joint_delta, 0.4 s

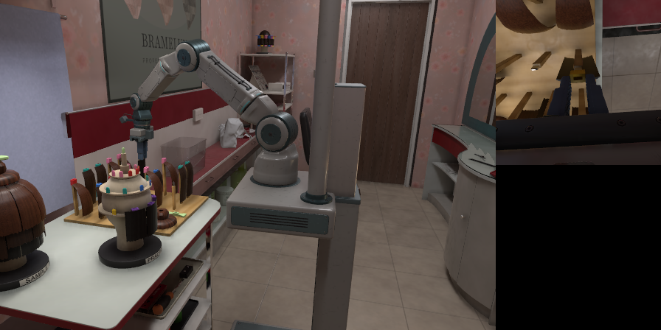R joints 12 48 -14 80 14 51 -27, 639 -209 974, 4 0 -100, -4 -100 0, 18. Torso joints 596. Base. Camera -76 1142 1355, 19 -94 -27, -98 -20 2

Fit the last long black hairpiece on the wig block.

R479424470475491601518494 B500500500
